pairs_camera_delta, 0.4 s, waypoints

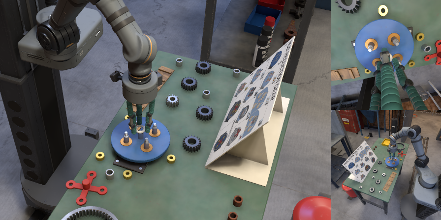R -77 51 1446, -3 72 70, 16 69 -70, 33. Base. Camera 1135, 3 -72 -70

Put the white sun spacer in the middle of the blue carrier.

position x=+3 y=+14 z=+12 grip=-4 | base forward=+0 left=+0 turn_left=+0.0
